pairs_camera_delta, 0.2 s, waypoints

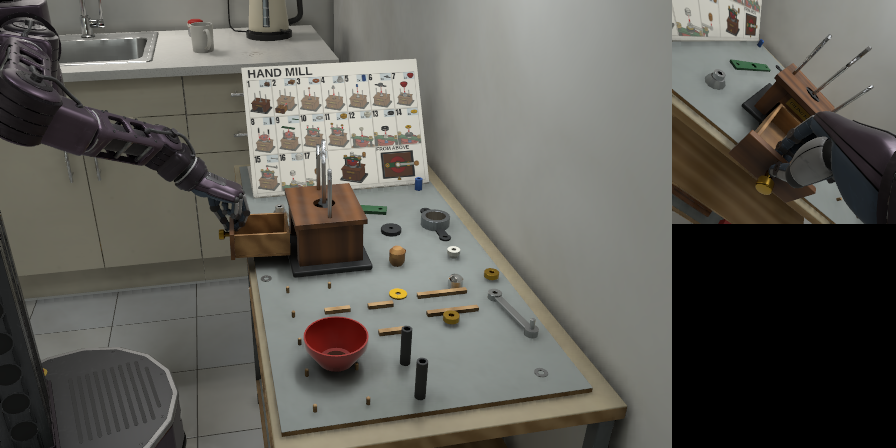R -196 1 1239, 10 88 46, 98 -18 12, 2, tips 13 31 105, 20 46 105, 6 45 105, -9 36 47, -19 35 43. Base. Camera 656, 0 -89 -46

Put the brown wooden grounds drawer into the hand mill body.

position x=+6 y=+3 z=+6 rotation rx=-0.5 ry=-1.3 rz=+1.5 grip=-2 thumb thumb_x=+3 thumb_y=+32 thumb_z=-17 index index_x=-4 index_y=-19 index_z=-10 middle middle_x=-3 middle_y=-20 middle_z=-14 ring ring_x=+0 ring_y=+0 ring_z=+0 little little_x=+0 little_y=+0 little_z=+0 | base forward=+0 left=+0 turn_left=+0.0
